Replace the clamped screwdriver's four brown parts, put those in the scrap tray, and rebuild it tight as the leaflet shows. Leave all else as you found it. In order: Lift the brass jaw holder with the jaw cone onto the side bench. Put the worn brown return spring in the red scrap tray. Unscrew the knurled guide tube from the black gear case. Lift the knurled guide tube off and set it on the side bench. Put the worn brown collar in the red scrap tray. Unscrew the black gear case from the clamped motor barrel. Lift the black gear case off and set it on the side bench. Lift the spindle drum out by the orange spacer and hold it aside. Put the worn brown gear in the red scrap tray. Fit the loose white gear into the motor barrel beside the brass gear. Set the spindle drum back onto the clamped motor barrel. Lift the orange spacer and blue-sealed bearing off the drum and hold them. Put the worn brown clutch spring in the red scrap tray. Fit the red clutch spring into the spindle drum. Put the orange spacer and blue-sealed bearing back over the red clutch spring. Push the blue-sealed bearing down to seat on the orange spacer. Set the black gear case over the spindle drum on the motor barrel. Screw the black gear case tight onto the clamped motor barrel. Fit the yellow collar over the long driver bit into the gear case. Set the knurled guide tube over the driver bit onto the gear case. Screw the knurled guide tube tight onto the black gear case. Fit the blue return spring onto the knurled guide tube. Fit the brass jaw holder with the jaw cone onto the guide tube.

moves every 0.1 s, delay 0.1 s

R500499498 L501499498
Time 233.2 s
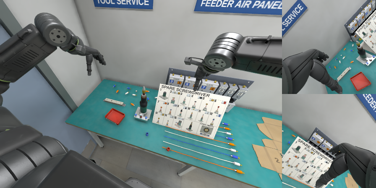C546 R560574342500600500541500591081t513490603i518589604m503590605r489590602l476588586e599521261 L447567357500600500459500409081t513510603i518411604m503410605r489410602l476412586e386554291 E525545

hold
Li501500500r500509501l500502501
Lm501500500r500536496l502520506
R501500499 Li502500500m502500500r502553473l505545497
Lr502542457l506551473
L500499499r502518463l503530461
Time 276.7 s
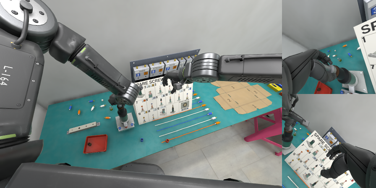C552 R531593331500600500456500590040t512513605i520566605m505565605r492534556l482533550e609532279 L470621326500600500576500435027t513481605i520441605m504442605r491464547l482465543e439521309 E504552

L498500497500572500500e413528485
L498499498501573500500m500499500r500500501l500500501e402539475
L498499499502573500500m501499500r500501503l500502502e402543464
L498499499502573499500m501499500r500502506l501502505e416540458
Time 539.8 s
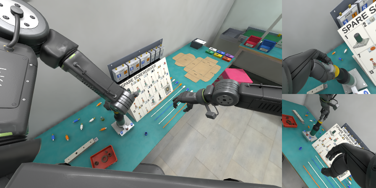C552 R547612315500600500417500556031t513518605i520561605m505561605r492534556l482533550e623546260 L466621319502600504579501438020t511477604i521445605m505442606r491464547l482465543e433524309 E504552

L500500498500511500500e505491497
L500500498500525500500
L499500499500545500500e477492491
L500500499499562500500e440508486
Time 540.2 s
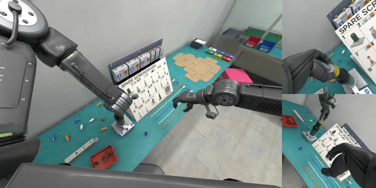C552 R547612315500600500417500556031t513518605i520561605m505561605r492534556l482533550e623546260 L466621319502600504569501427020t512477604i520445605m505443606r491464547l482465543e434522309 E504552

L500500499499572499500e407526475
L500500499500577499500e391538460
L500499499501579499500e396540448
L500499499502577499500i499508498m501506498e415536445
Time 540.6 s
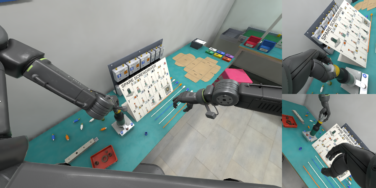C552 R547612315500600500417500556031t513518605i520561605m505561605r492534556l482533550e624546260 L467621319504600498491498400020t515478604i520445605m504445605r491464547l482465543e404529298 E504552

L500499499502571499500e441525454
L500499499502564498500e464517467
L501499499502556498500t500487496
L501499500501548497500e493504493
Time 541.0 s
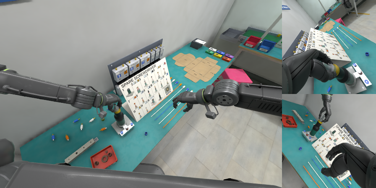C552 R547612315500600500417500556031t513518605i520561605m505561605r492534556l482533550e623546260 L466622319501600495427498432020t515477604i520445605m505444605r491464547l482465543e389535286 E504552

L501499501501542497500e500502501
L501499502501540498500e499515503
L502499501501545498500e494533502
L502499500500551498500t499487497
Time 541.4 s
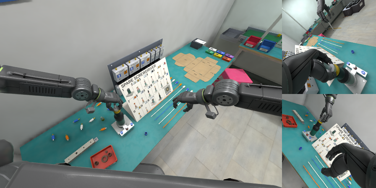C552 R547612315500600500417500556031t513518605i520561605m505561605r492534556l482533550e623546261 L466622320499600496404498471020t516478604i520445605m505445605r491464547l482465543e388538286 E504552

L501499500499560497500
L501499500499568497500
L502499499499574497500
L503499499499578497500t496488497i498509497e546508542
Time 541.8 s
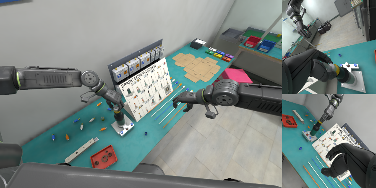C552 R547612316500600500417500556031t513518605i520561605m505561605r492534556l482533550e623546261 L466622320497600496407498537020t516477604i520444605m505445605r491464547l482465543e392549293 E504552

L503499499498579498500e555498544
L503499499499580499500e563486543
L503499499499579500500e571473539
L503499499499579500500e579457532
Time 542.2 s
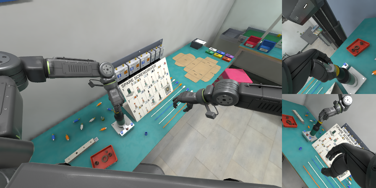C552 R547612315500600500417500556031t513518605i520561605m505561605r492534556l482533550e624546261 L466622320496600498457500590020t514478604i520445605m505445605r491464547l482465543e404548303 E504552

L503499499499579500500e584451524
L502498499499579501500e578453514
L502498499500565501500e560467507
L502499499500542501500
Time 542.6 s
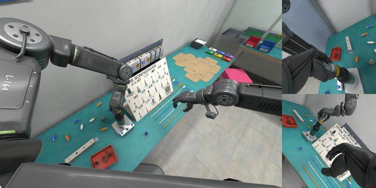C552 R547612315500600500417500556031t513518605i520561605m505561605r492534556l482533550e624546261 L467622319496600502539500592020t515477604i520444605m505445605r491464547l482465543e427534311 E504552

Lt495489497
hold
hold
L502499499
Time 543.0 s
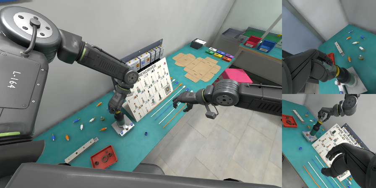C552 R547612315500600500417500556031t513518605i520561605m505561605r492534556l482533550e624546260 L466622320496600503561501579020t513476604i520443605m506444605r491464547l482465543e436529312 E504552

L501499499
hold
hold
hold
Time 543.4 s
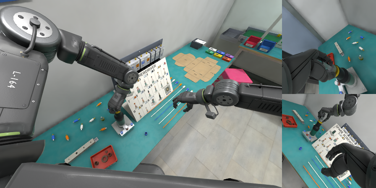C552 R547612315500600500417500556031t513518605i520561605m505561605r492534556l482533550e623546260 L466622320496600503562501579020t512477604i520444605m506443606r491464547l482465543e436529311 E504552

hold
L502499499500497500500t499494499i499505499m500504499
L503499499500494500500t500499500i500501500m500501500
L503499499499489500500t500501500i500499500m500499500
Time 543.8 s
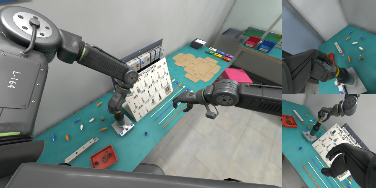C552 R547612315500600500417500556031t513518605i520561605m505561605r492534556l482533550e623546260 L466621320495600503560501580022t512477605i521443606m506442606r491464547l482465543e435530312 E504552

L502500499499482499500t500502500i500499500m500499500
L502500498500465499500t500502500i499499500m500499500e484506499
L501500498500446499500t500503500i499498500m500498500
L500500499500432500500t500504500i499497500m500496500e451518491
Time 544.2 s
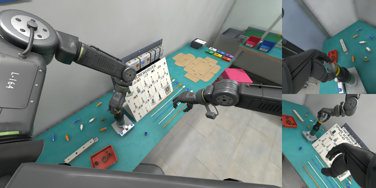C552 R547612315500600500417500556031t513518605i520561605m505561605r492534556l482533550e623546260 L467622319495600501532500595027t512479605i521440606m506440606r491464547l482465543e431531311 E504552

L499500500500425500500i499497499e435530485
L498499500499423500500i500499500r500501502l500501501e423538475
L497499500499421499500m500500499r500501505l500502504e419543465
L496499500499421499500t500501500i500501500r500501505l500501503e426536459
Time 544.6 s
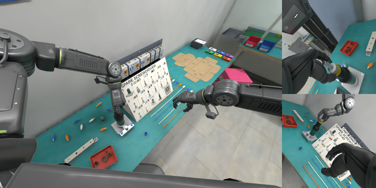C552 R547612315500600500417500556031t513518605i520561605m505561605r492534556l482533550e623546260 L467622319495600498454500589032t512482605i520437606m506437606r492465549l482466544e409541305 E504552

L496499500500421499500r500500502l501502503e434525454
L497498500500421499500r500500502l501501504e445513453
L499498499500422499500e453508454
L500498499501427498500r500500502e462509458
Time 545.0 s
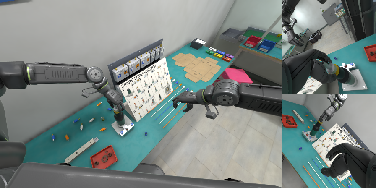C552 R547612315500600500417500556031t513518605i520561605m505561605r492534556l482533550e624546260 L466622320497600495406499534032t512483605i520438605m506438605r492466553l482468548e395546294 E504552

L500497498501433498500r500500502e470509464
L501497498501438498500
L502497497501441498500
L502498498501440498500
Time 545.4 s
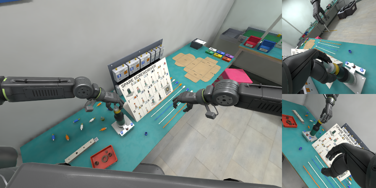C552 R547613315500600500417500556031t513518605i520561605m505561605r492534556l482533550e624546261 L466622319500600495411498455032t512483605i520438605m506438605r492466555l482468550e383550281 E504552

L502498499502434498500
L501497501503428498500
L501496501504425498500e524523530
L503496501503428498500e541499550
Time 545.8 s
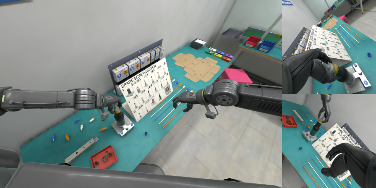C552 R547612315500600500417500556031t513518605i520561605m505561605r492534556l482533550e624546261 L466622319503600496462498407032t512483605i520438605m506438605r492466555l482468550e384557283 E504552

Re500501501 L504497500503438499500e560461563
L502498500502449500500e574432563
L498498501502457502500e581422552
L495497501502459503500m500501500e580429538
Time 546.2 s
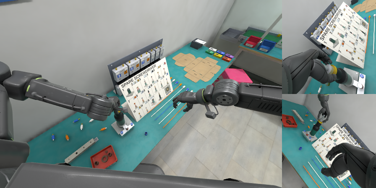C552 R547612315500600500417500556031t513518605i520561605m505561605r492534556l482533550e623546260 L468622319507600500522499402032t512483605i520438605m506437605r492466555l482468550e403543301 E504552

L494497501501451503500e586440528
L495498500500441503500e590449520
L497498500500448502500e574462511
hold
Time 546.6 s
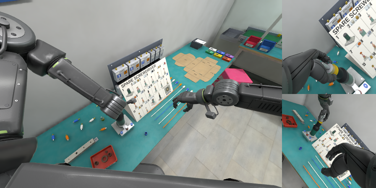C552 R547612315500600500417500556031t513518605i520561605m505561605r492534556l482533550e623546261 L467622319504600503569499428032t512483605i520438605m506438605r492466555l482468550e428527309 E504552

hold
L498498499500494501500
hold
hold
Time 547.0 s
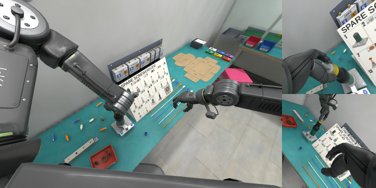C552 R547612315500600500417500556031t513518605i520561605m505561605r492534556l482533550e623546260 L466621319503600504578500438032t512483605i520438605m506438605r492466555l482468550e433524309 E504552

hold
hold
hold
hold
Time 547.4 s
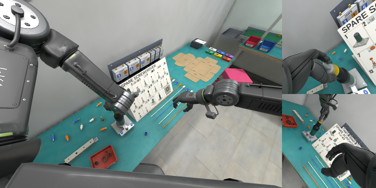C552 R547612315500600500417500556031t513518605i520561605m505561605r492534556l482533550e623546260 L466621319502600504579501438032t512483605i520438605m506438605r492466555l482468550e433524309 E504552

L498500500
hold
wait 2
L499500499500503500500t500498500i500502500m500502500e503497499
L499499498500506500500t500495500i500505500m500505500e505493498
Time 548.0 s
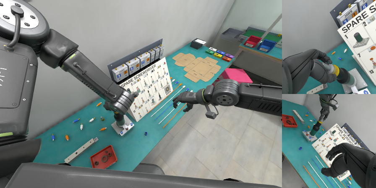C552 R547612315500600500417500556031t513518605i520561605m505561605r492534556l482533550e623546260 L466621319502600504578501438031t512483605i520439605m506439605r492466555l482468550e433524309 E504552

L499499498500511500500t500495500i500505500
L499499498500518500500t500495500i500505500m500505500
L499500499500535500500t500495500i500505500m499500500
L499500500500554500500t500498499i500502499m500502499e450507489
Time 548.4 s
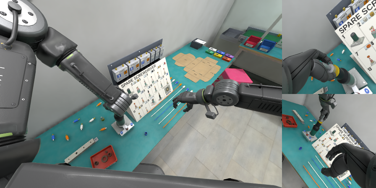C552 R547612315500600500417500556031t513518605i520561605m505561605r492534556l482533550e623546260 L466622319503600503566501425023t513478605i520444606m505442606r492466555l482468550e433521308 E504552

L499500500500568500500t501493498i499503499m500504498e415524479
L498500499501574499500t501488497i499504499m500506498r500500498l500500498e394537465
L497500500501577499500t501486496i499505499m500507498l501500498e393541450
L498499500502577499500i500505498m500507498r500500498e411536445
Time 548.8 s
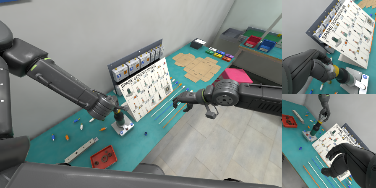C552 R547612315500600500417500556031t513518605i520561605m505561605r492534556l482533550e624546261 L466622319504600498497498400021t513478604i520445605m505443605r492466553l482468548e406529300 E504552

L498499500502572499500r500500498l501500498e434527450
L499499501502565499500r500500498e457516463
L499499501501557498500t499487496i499506499r500500498l500500498
L500498501501549497500e491503490
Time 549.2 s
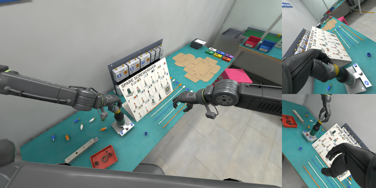C552 R547612315500600500417500556031t513518605i520561605m505561605r492534556l482533550e623546261 L466622319501600496430498428020t514476604i521444605m505443605r492466551l483468546e389536287 E504552

L500498502501543497500r500500498l500500498e498500498
L501498503501538498500e501506503
L501499503501542498500e497525503
L502499502500548499500t498488497r500499498l500499499e498539506
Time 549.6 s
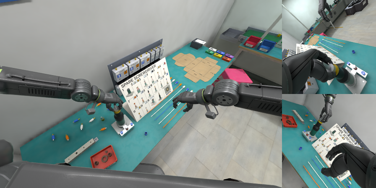C552 R547612315500600500417500556031t513518605i520561605m505561605r492534556l482533550e623546261 L466622320500600496406499466020t515477604i521444605m505443605r492466549l482468544e388538286 E504552

L502498501499557498500
L502498501498565498500
L502498501498572497500e530522534
L503498500498576498500e542511541
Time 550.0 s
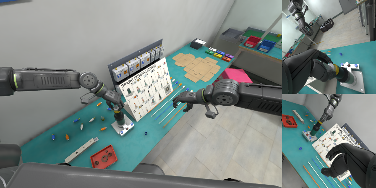C552 R547612316500600500417500556031t513518605i520561605m505561605r492534556l482533550e623546261 L466622320497600496405498530020t515476604i521444605m505443605r492465548l482467544e391548292 E504552

L503498499498578498500t496489497i498508498r500499499l500499500e550503543
L504498499498579499500e560492544
L504498499498579499500e568477541
L504498499499579500500e577460536
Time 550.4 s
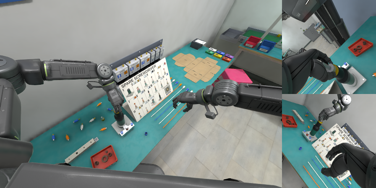C552 R547613315500600500417500556031t513518605i520561605m505561605r492534556l482533550e624546261 L466622320496600498459500591020t513476604i520444605m505443605r492464547l482466543e407548304 E504552

L504498498499579501500e583451528
L503498498500579501500e582452519
L503498498500572502500e569461510
L502498498500551502500
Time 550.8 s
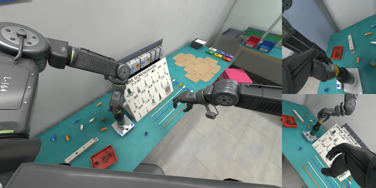C552 R547612315500600500417500556031t513518605i520561605m505561605r492534556l482533550e624546260 L466622319497600502541500591020t513477604i520444605m505443605r492464547l482466543e429533311 E504552

Lt497488496i499507498l500499499
hold
hold
hold
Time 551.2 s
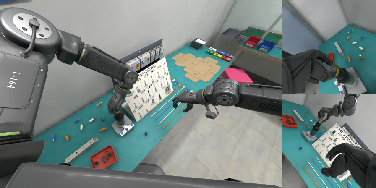C552 R547612315500600500417500556031t513518605i520561605m505561605r492534556l482533550e624546260 L466622319496600502562501579020t512477604i520445605m505443605r492464547l482465542e435530311 E504552

hold
L500499499500500500500
hold
hold
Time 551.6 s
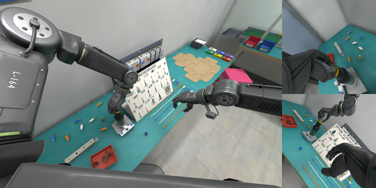C552 R547612315500600500417500556031t513518605i520561605m505561605r492534556l482533550e623546260 L466622320496600502562501578020t512477604i520445605m505443605r492464547l482465542e435530311 E504552

hold
L500499499
hold
hold
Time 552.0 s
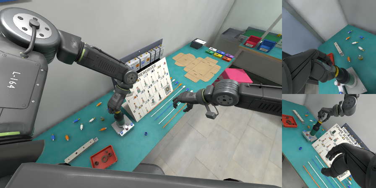C552 R547612315500600500417500556031t513518605i520561605m505561605r492534556l482533550e623546260 L466622320496600502562501578020t511477604i520445605m505443605r492464547l482465542e435530311 E504552

hold
L501499498500497500500t500489497i499505498m500506498
L503498497500493500500t500496499i500502499m500502499
L503498497500488500500t500501500i500499500m500499500
L503498498500482500500t500501500m500499500e495503500
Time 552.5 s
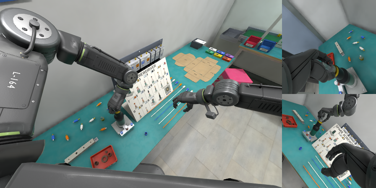C553 R547612315500600500417500556031t513518605i520561605m505561605r492534556l482533550e623546260 L466622319495600502557501582022t512477604i521444605m505441605r492464547l482465542e434530311 E504552

L502499498500465500500t499502500i499499500m500499500e485504498
L501499498500446500500t499502500i499498500m500498500
L500499499500432500500t499504500i499497500m500497500e451518491
L499499500500425499500m500498500e433530484
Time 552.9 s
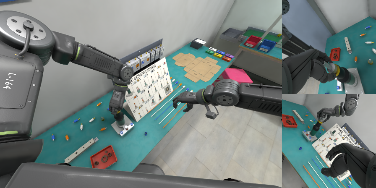C552 R547612315500600500417500556031t513518605i520561605m505561605r492534556l482533550e623546260 L466622319495600500514500599028t511480604i520440605m505439605r492464547l482465542e426532310 E504552

L498500501499423499500t500503500i500498500r500500501l500500501e423538475
L496500500499421499500t501501500r500501503l500501503e421543466
L496499500499421499500t501501500l501502505e427534459
L496498500500421500500r500502505l500501503e435525454
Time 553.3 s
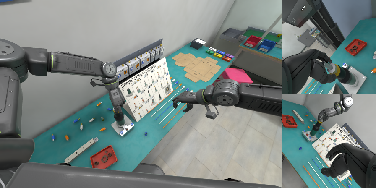C552 R547612315500600500417500556031t513518605i520561605m505561605r492534556l482533550e624546260 L467622319496600497444500583031t511482604i520439605m505438605r492465549l482466545e409541305 E504552

L497498500500421499500t501501500r500500503l501502503
L499499499500422499500r500500503l501501502e452510453
L499498499500427498500l501501502e461510457
L500498498501432498500r500500502e469511463
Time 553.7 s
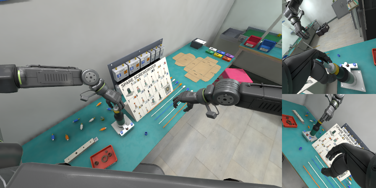C552 R547612315500600500417500556031t513518605i520561605m505561605r492534556l482533550e624546260 L466622320498600495400498504032t512483604i520439605m505438605r492466553l483468549e388547287 E504552

L501497497501437498500l500500501
L502497497501440498500
L502497497501438498500r500501501
L502498499502432498500
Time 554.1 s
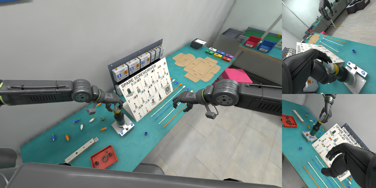C552 R547612315500600500417500556031t513518605i520561605m505561605r492534556l482533550e623546261 L466622319501600495419497441032t512483604i520438605m505438605r492466555l482468550e382552280 E504552

L501497501503426499500
L502496502504422498500e527521535
L504496501503427498500e545493555
L504497500503439498500e564453565
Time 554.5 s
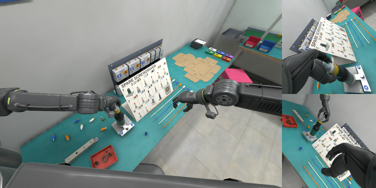C552 R547612316500600500417500556031t513518605i520561605m505561605r492534556l482533550e624546261 L466622319504600497475498403032t513483604i520438605m505438605r492467555l482468550e385557283 E504552

L501497500503451500500e575426562
L497497501502459503500e578423549
L494497502501460504500e578433535
L494497501500451503500e584443526
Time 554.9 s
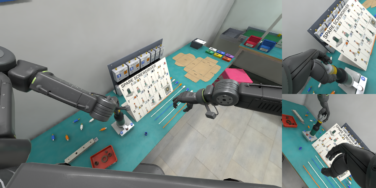C552 R547612315500600500417500556031t513518605i520561605m505561605r492534556l482533550e623546260 L467622319506600501533499406033t513483604i520438605m506438605r492467555l482468550e409537304 E504552

L495498500500442503500e588451519
L497498500501450502500e571464511
L499498500501468502500
hold
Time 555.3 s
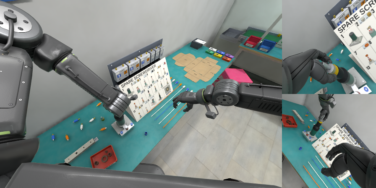C552 R547612315500600500417500556031t513518605i520561605m505561605r492534556l482533550e623546260 L466622319504600504573500432032t513483604i520438605m505438605r492467555l482468550e428526309 E504552

L498498499500494501500
hold
hold
hold
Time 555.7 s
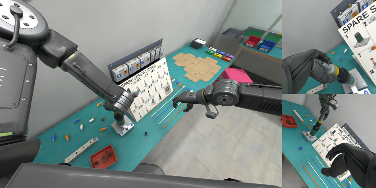C552 R547612315500600500417500556031t513518605i520561605m505561605r492534556l482533550e623546260 L466621319502600504579501439032t513483604i520438605m505438605r492467555l482468550e433524309 E504552

L500500499500503500500t500498500i500502500m500502500e504496499
L500500499500507500500t500496500i500505500m500505500e505493498
L499500499500512500500t500496500i500505500m500505500
L499500499500518500500t500496500i500505500m500505500
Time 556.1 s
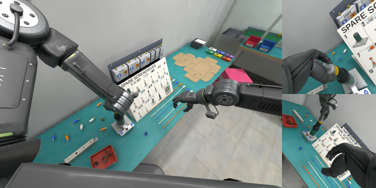C552 R547612315500600500417500556031t513518605i520561605m505561605r492534556l482533550e623546260 L466621319502600504575501434026t513480604i520442605m505441606r492467555l482468550e434522309 E504552

L499500500500535500500t500496500i500501500m500500499
L499500500500553500500e450506490
L499499500500568500500i499503499m500503499e416523479
L498499499500575500500t500493498i499505499m500506499r499499499l500499499e393537464
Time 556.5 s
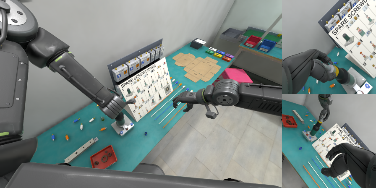C552 R547612315500600500417500556031t513518605i520561605m505561605r492534556l482533550e623546261 L466622320504600501537500407023t513478605i520444605m505442605r492467555l482468550e422523306 E504552

L496500499501577499500t500488496i499507498m500508498r500500497l500500498e393540450
L496500499502577499500l501500498e409537444
L497499500502571499500t499487497r500500498l501500498e433528450
L498499500502565499500t498488497r500500498l501500498e456518462
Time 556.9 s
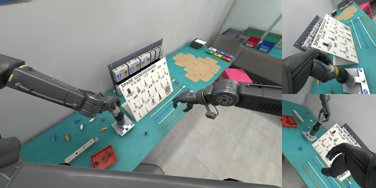C552 R547612315500600500417500556031t513518605i520561605m505561605r492534556l482533550e623546261 L466622319503600496458498409020t515477604i520446605m506443605r492466553l483467547e394534291 E504552

L498499501501557498500i499506499m500507498r500500498l500500498e475509476
L498499502501550497500t497489497r500500498l500500498e490503489
L499498503501543497500e500499499
L499499504502539497500t497490497m499508498r500500498l500499498e502504503
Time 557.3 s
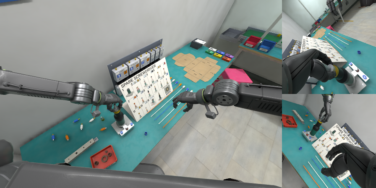C552 R547612315500600500417500556031t513518605i520561605m505561605r492534556l482533550e623546261 L466622319501600495415498448020t515476604i520445605m506443605r492466550l483467545e388536286 E504552

L500499504501542498500e496524502
L500499503501548498500e495540503
L500499502499556498500t495489497r499499499l500499499
L500499502499565498500
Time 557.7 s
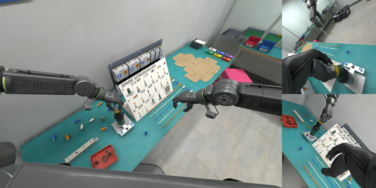C552 R547612316500600500417500556031t513518605i520561605m505561605r492534556l482533550e623546262 L466622320498600496400498494020t516477604i520445605m505444605r492466549l482466543e387544288 E504552

L501499502498572498500e530522534
L502499501498577498500t493489497i499507498r500499499l500499500e542512541
L503499501498578498500e550504543
L503499500498579498500e559492543
